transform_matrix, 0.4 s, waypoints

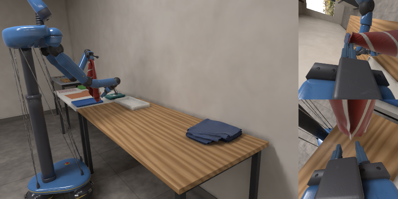R 500 -11 165, -51 54 -67, 73 69 0, 40. L 472 92 533, -12 -94 -30, -10 32 -94, 2. Base. Camera -268 -2030 628, 53 81 -24, 83 -56 -5
right matrix: -0.460 0.726 -0.511 0.500 0.487 0.688 0.539 -0.011 0.743 -0.001 -0.670 0.165; gripper: 0.040
left matrix: -0.988 -0.095 -0.125 0.472 0.089 0.317 -0.944 0.092 0.130 -0.944 -0.305 0.533; gripper: 0.002
base: 0.000 0.000 0.000

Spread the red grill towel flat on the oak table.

right matrix: -0.459 0.726 -0.513 0.492 0.486 0.688 0.539 -0.008 0.744 -0.002 -0.668 0.163
left matrix: -0.989 -0.085 -0.121 0.471 0.088 0.317 -0.944 0.092 0.119 -0.945 -0.306 0.534; gripper: 0.000
base: 0.001 0.001 0.000
